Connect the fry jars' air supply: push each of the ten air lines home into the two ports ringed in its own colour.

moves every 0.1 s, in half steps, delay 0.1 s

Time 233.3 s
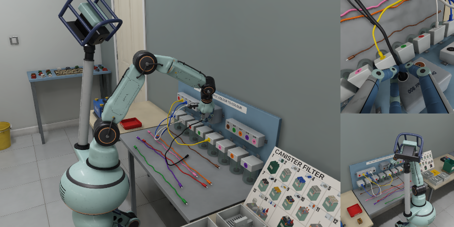C521 R551658629503591542539461583000t500499646i509506644m492495646e473568583

R505504503500500500500t500540461
hold
Rt500540462
hold
hold
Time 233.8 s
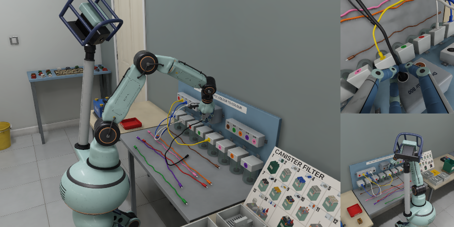C521 R551659629502591542539461584000t500498646i509506644m492494646e473568583

hold
hold
hold
R498500499i461476453m546482442
R493500496t500529474i468480467m538485458
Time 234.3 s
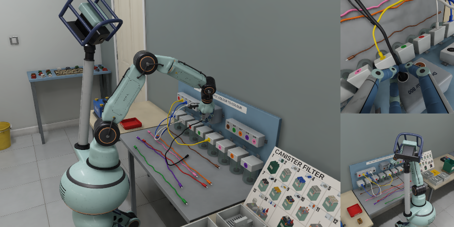C521 R551659629502591542539461583000t500498646i509506644m492494646e472567583

R486500493t500502493i490493491m515498486
R480498490t500477500i512505502m488513499
R474494485t500473501i516508504m483516501
R474486480t500469504i519506504
R479472479t500488501i510504502m492511502
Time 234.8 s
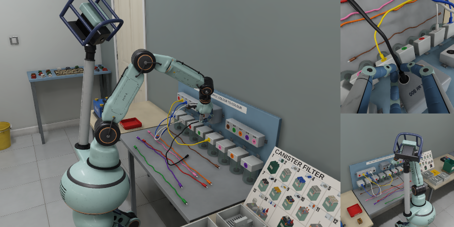C521 R547658626503591542539460583028t500477646i520512646m480506645e468564581

R476466481499498502500t500499501i502501501
R451462495496488500500i499500500
R425466516493476501500
R413482539491468500500t500501500
R410500555489466499500
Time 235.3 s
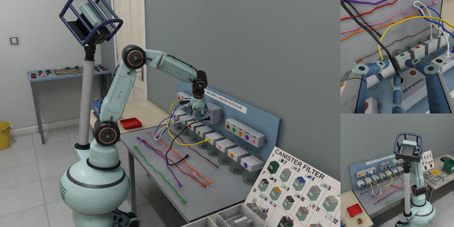C521 R534649626498592539529464589041t500471647i525514647m476514646e456559580

R410512562489466499500
R411514561489464499500
R410516562489464499500
R413516562490466497500
R413520562491464496500
